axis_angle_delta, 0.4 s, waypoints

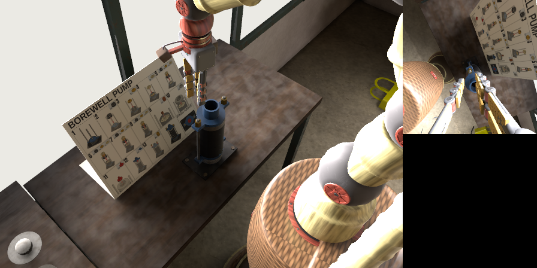R 443 -55 364, 0 0 -100, 87 -49 0, 28. Base. Camera 82 470 1060, 33 -49 -81, -84 -55 -1

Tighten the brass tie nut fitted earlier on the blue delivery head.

position: 0.1 0.0 1.5; rotation: 0.28 0.96 0.06 0.3
base: 0.0 0.0 0.0
